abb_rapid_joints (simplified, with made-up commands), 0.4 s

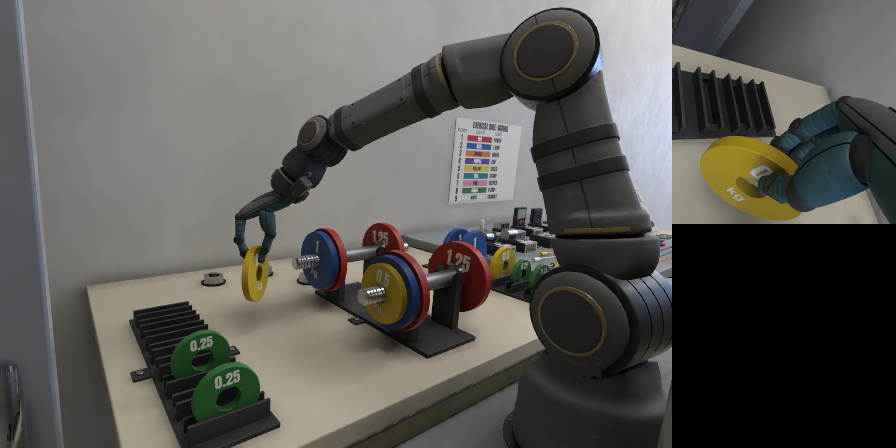R joints 7 11 26 102 18 36 -37, 494 186 130, 0 0 -100, 74 67 0, 6, tips 13 30 104, 21 48 106, 5 49 105. Torso joints 452. Base. Camera -88 439 301, 80 -57 -18, -57 -82 4
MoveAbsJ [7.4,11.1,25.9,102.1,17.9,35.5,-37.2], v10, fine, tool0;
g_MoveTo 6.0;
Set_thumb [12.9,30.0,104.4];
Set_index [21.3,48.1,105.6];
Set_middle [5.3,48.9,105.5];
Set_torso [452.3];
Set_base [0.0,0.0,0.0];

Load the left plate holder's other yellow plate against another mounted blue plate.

MoveAbsJ [17.8,26.2,30.0,83.8,24.0,59.2,-75.4], v200, fine, tool0;
g_MoveTo 0.0;
Set_thumb [16.9,51.0,95.4];
Set_index [17.3,37.1,100.6];
Set_middle [4.5,38.1,100.2];
